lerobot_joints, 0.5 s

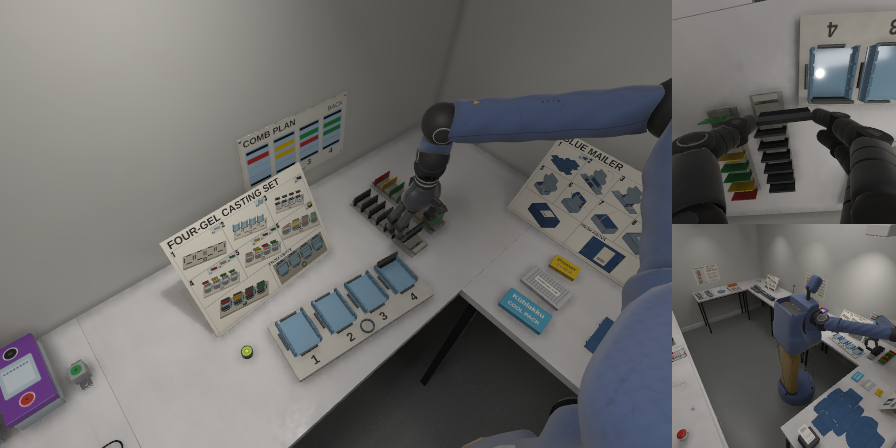R joints 110 62 -122 114 -75 1 54, 656 -450 138, 0 -3 -100, 7 100 -3, 75, tips 0 -46 176, 15 45 178, -15 57 178. Torso joints 732. Base. Camera 196 169 1001, 51 -38 -77, -55 -83 5
{"j1.pos": 110.3, "j2.pos": 61.7, "j3.pos": -122.1, "j4.pos": 113.9, "j5.pos": -74.9, "j6.pos": 1.3, "j7.pos": 54.2, "grip.pos": 49, "thumb_x.pos": 0.0, "thumb_y.pos": -46.1, "thumb_z.pos": 176.2, "index_x.pos": 15.2, "index_y.pos": 44.9, "index_z.pos": 178.4, "middle_x.pos": -15.2, "middle_y.pos": 57.3, "middle_z.pos": 178.0, "t1.pos": 731.7, "forward.pos": 0.0, "left.pos": 0.0, "turn_left.pos": 0.0}

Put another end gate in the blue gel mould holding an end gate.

{"j1.pos": 109.5, "j2.pos": 58.1, "j3.pos": -122.0, "j4.pos": 127.3, "j5.pos": -76.1, "j6.pos": -1.8, "j7.pos": 75.2, "grip.pos": 39, "thumb_x.pos": 0.0, "thumb_y.pos": -34.8, "thumb_z.pos": 174.6, "index_x.pos": 15.2, "index_y.pos": 31.6, "index_z.pos": 176.9, "middle_x.pos": -15.2, "middle_y.pos": 57.7, "middle_z.pos": 178.0, "t1.pos": 730.4, "forward.pos": 0.0, "left.pos": -0.1, "turn_left.pos": 0.0}
